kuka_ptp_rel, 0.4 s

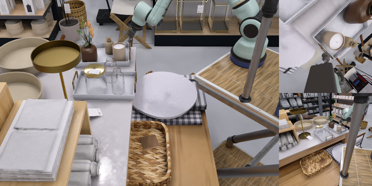R joints -13 42 25 115 -81 13 -8, 795 262 402, 31 24 -92, 85 37 38, 40. Camera -327 1219 1276, 56 -51 -65, -68 -73 -1

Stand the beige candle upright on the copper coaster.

PTP_REL {A1 5.48, A2 7.32, A3 12.85, A4 -11.85, A5 17.48, A6 17.10, A7 -20.05}
